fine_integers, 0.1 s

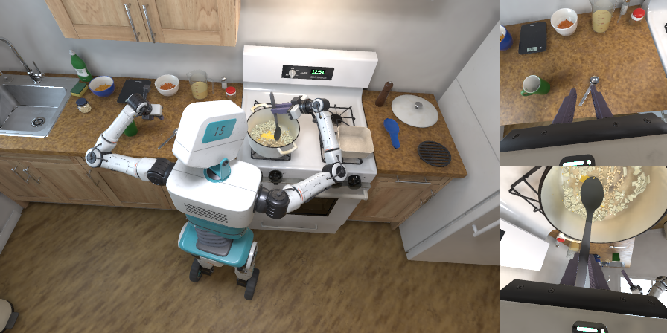R 581 -111 1170, 24 79 -56, -95 30 0, 23. L 381 447 1131, 48 13 -86, 26 -97 0, 36. Base. Camera -464 -267 2216, 54 14 -83, 29 -96 2
58101,-11059,117017,-13364,18189,7158,2261,38091,44746,113149,-29410,-3912,-7909,3565,0,0,0

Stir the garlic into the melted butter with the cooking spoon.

59279,-6005,117027,-13309,18167,7129,117,38093,44757,113139,-29422,-3911,-7908,3565,-7,5,2
